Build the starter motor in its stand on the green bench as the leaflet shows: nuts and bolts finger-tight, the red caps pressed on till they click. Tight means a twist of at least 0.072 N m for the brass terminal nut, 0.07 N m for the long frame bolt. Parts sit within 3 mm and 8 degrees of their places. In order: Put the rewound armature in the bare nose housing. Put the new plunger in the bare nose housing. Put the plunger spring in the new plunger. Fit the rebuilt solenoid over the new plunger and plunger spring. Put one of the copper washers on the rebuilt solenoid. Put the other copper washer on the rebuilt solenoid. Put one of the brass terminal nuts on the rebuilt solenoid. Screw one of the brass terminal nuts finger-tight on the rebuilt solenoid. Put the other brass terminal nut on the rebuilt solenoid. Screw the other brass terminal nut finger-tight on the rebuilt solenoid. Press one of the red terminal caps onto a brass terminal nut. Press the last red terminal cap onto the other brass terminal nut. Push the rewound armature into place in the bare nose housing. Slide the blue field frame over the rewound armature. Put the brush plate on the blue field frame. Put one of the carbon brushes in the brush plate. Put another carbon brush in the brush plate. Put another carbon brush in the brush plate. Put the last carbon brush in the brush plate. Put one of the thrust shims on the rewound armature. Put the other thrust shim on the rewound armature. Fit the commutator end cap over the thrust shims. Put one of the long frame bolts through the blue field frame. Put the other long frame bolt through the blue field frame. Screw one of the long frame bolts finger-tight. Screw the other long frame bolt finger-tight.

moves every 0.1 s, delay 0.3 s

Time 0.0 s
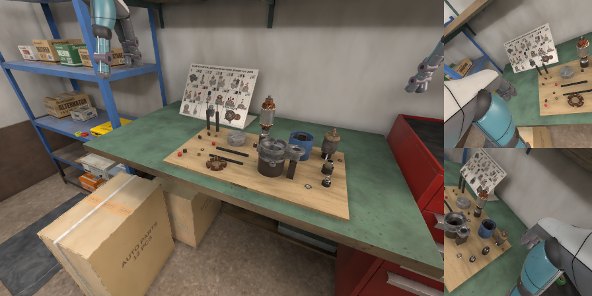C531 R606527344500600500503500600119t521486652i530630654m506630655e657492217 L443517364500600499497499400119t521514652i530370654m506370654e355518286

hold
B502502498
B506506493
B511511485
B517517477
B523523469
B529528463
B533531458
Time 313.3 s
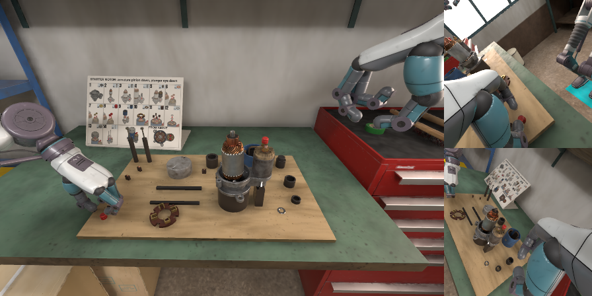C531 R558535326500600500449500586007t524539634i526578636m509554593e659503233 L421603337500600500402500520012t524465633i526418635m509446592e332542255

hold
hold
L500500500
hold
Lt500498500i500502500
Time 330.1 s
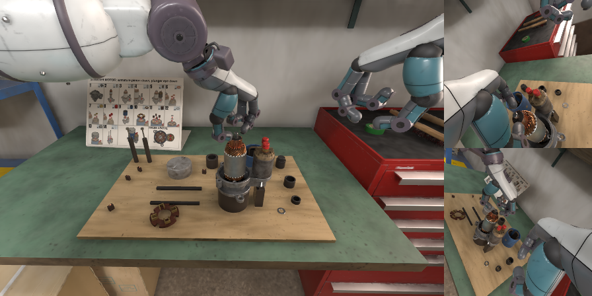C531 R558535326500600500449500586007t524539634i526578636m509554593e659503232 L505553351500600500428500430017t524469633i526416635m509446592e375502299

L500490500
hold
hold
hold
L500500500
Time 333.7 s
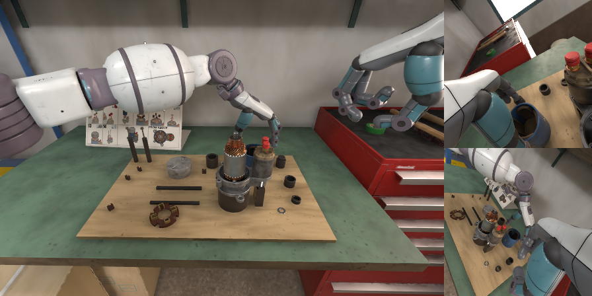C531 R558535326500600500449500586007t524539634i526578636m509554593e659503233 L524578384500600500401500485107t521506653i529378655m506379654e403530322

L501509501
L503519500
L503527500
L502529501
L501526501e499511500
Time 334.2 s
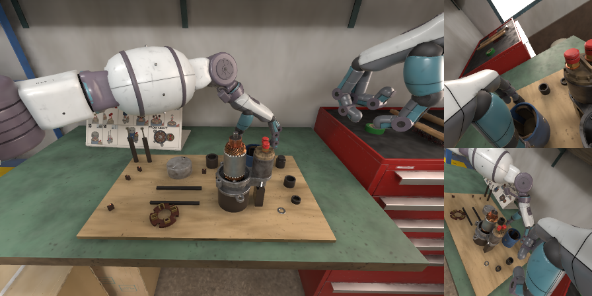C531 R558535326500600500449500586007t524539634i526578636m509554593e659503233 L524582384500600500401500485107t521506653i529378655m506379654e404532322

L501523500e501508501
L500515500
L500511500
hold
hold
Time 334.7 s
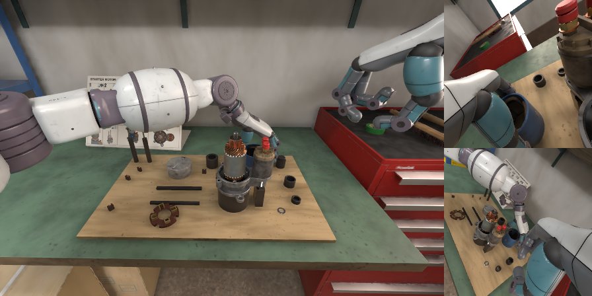C531 R558535326500600500449500586007t524539634i526578636m509554593e659503233 L525594385500600500401500485107t521506653i529378655m506379654e404538323

hold
Lt500499500i500501500m500502500
Lt500496500i500504500m500505500
Lm500505500
Lt500496500i500504500m500505500
Lt500496500i500503500m500505500
Lt500496500i501503500m500505500
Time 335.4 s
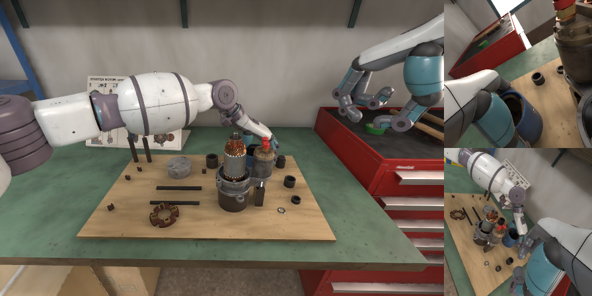C531 R558535326500600500449500586007t524539634i526578636m509554593e659503233 L525595385500600500401500485101t522503654i529381655m506382654e404539323

Lt500497500i501503500m500505500
Lt500497500i500504500m500505500
Lt500497500i500504500m500505500
Lt500497500i500504500m500505500
Lt500497500i500504500m500499500
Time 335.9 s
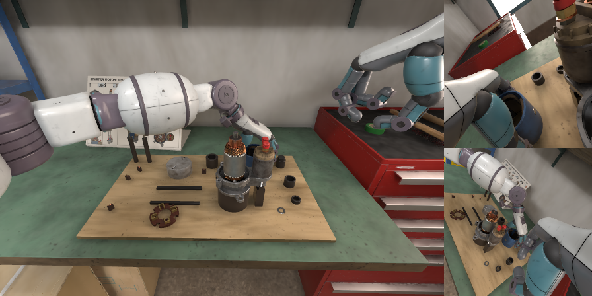C531 R558535326500600500449500586007t524539634i526578636m509554593e659503233 L525595385500600500401500485089t522498654i530386655m506390654e404539323

Lt500497500i500504500m500499500
Lt500497500i500504500
Lt500501500i500499500m500501500
Lt500488500i500508500m500505500
Lt501473498i499517499m500510499
Lt502463495i499524498m500513498
hold
L500500500t502462494i499526497m501515498
hold
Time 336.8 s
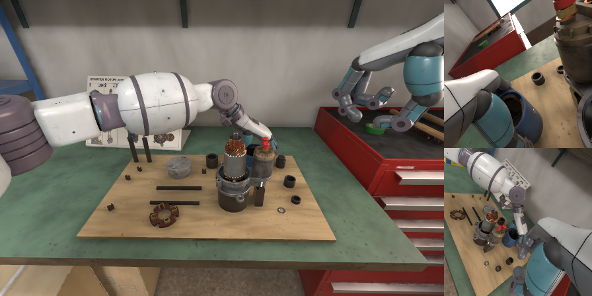C531 R558535326500600500449500586007t524539634i526578636m509554593e659503233 L525595385500600500401500485077t522491654i530393655m505393654e404539323

hold
L500492500
L499482500500499500500
L499465499500495500500e496478497
L499449498501491500500e496466496
L499435496501488499500e494462494
L498434495500486499500e493458491
L496437494500484500500e492457489
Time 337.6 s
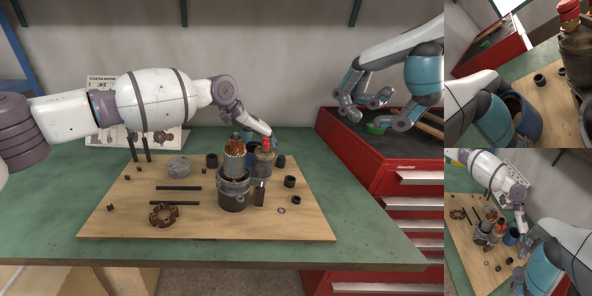C531 R558535326500600500449500586007t524539634i526578636m509554593e659503232 L525588384500600499402499480077t522491653i530394655m505393655e403532321

L494441492500483500500e493457488
L493442488500482500500e490459485
L491442484501482500500e489456482
L488445478501482500500e486458479
L485452471500482500500e482461476
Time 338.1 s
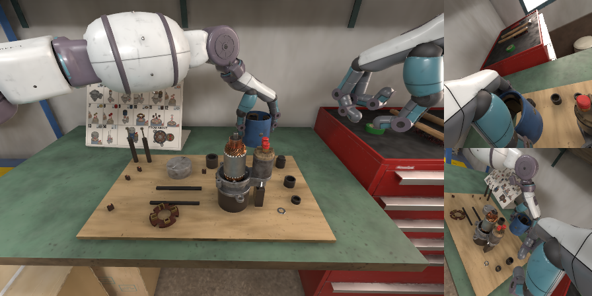C531 R558535326500600500449500586007t524539634i526578636m509554593e659503232 L523559381500600499411500455077t522491653i530394655m505393655e398512316

L481463463500483500500e478466474
L478473457500484500500e473480476
L475484453500486500500e470493479
L476491455499487500500e472503484
L481498465499490500500e479510491
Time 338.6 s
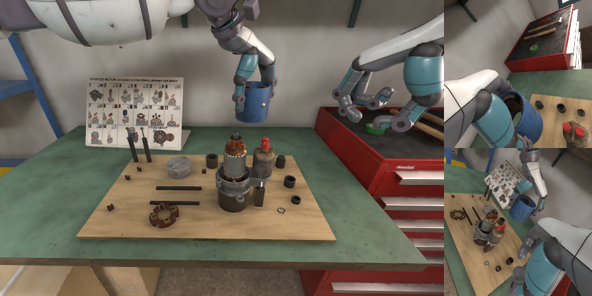C531 R558535326500600500449500586007t524539634i526578636m509554593e659503232 L515538368500600500429500429077t522491653i530394655m505393655e388495305

L488508476499494501500e487512497
L494521488e491512500
L499530496e496512503
L500529500e498512504
L500520500e499508503
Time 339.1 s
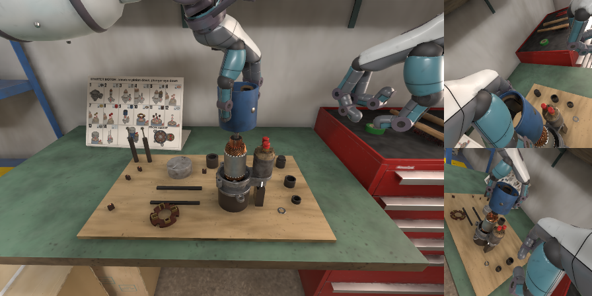C531 R559535326500600500449500586007t524539634i526578636m509554593e660503232 L506538350501600500443501418077t522491653i530394655m505393655e378499300

L500507499e499503501
hold
hold
hold
L501496499501500501500
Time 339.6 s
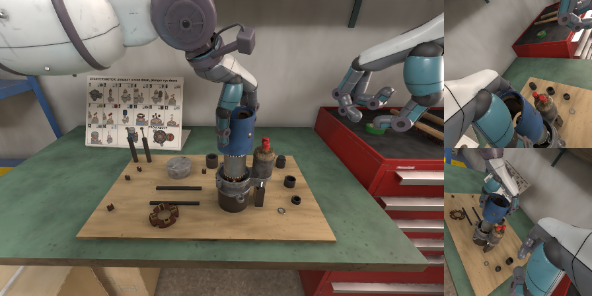C531 R558535326500600500449500586007t524539634i526578636m509554593e659503232 L505550350500600499443500418077t522491653i530394655m505393655e377504301

L502498499502501502500
L502502498
L501506499
L500509499500500501500
L500508499
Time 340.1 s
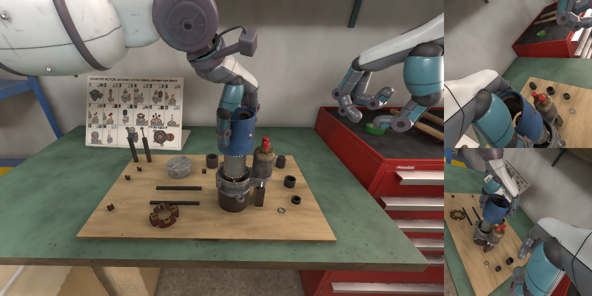C531 R558535326500600500449500586007t524539634i526578636m509554593e659503232 L506551350499600501442500418077t522491653i530394655m505393655e378503302

L500503499e499500500
L500498499e499498499
Le499498499
hold
hold
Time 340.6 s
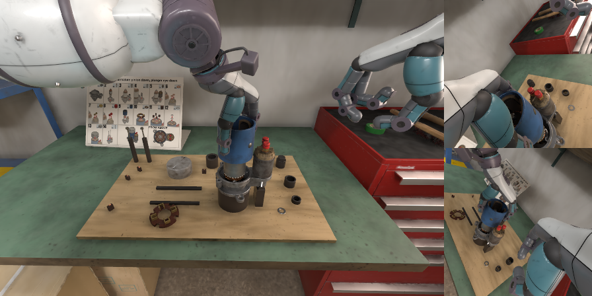C531 R558535326500600500449500586007t524539634i526578636m509554593e659503232 L506556350498600501442499419077t522491653i530394655m505393655e378505302

Lt501462494
L500497499
L500499499
L500501499
L500501499
L500500499
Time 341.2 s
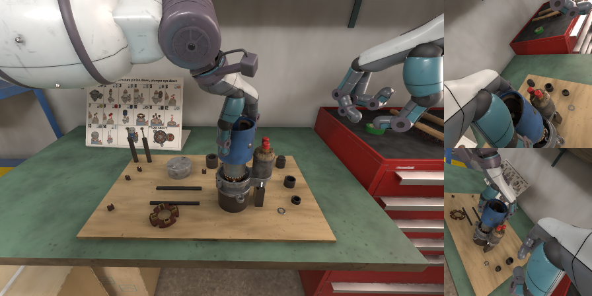C531 R558535326500600500449500586007t524539634i526578636m509554593e659503232 L506556350498600501442499419077t522491653i530394655m505393655e378506303

L500498499
L500497499
hold
hold
hold
